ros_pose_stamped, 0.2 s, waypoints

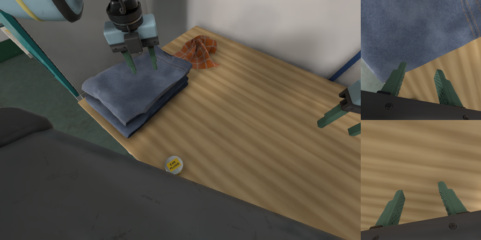R 492 -283 952, 0 0 -100, 1 -100 0, 59. L 487 243 991, 8 -4 -100, 51 -85 7, 50. Base. Head 20 58. Camera 187 24 1273, 50 18 -85, 34 -94 0
right_pose: {position: {x: 0.4919, y: -0.2826, z: 0.9521}, orientation: {x: 1.000, y: 0.005, z: 0.001, w: 0.001}}
right_gripper: {position: 0.0595}
left_pose: {position: {x: 0.4871, y: 0.2434, z: 0.9912}, orientation: {x: 0.962, y: 0.268, z: 0.033, w: 0.028}}
left_gripper: {position: 0.0499}
base: {forward: 0.0000, left: 0.0000, turn_left: 0.000}
head: {pan: 0.349, tilt: 1.012}

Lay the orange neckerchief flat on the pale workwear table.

right_pose: {position: {x: 0.4917, y: -0.2829, z: 0.9523}, orientation: {x: 1.000, y: 0.005, z: 0.001, w: 0.000}}
left_pose: {position: {x: 0.5112, y: 0.2064, z: 0.9992}, orientation: {x: 0.977, y: 0.209, z: 0.035, w: 0.025}}
base: {forward: 0.0000, left: -0.0002, turn_left: 0.000}
head: {pan: 0.347, tilt: 1.010}
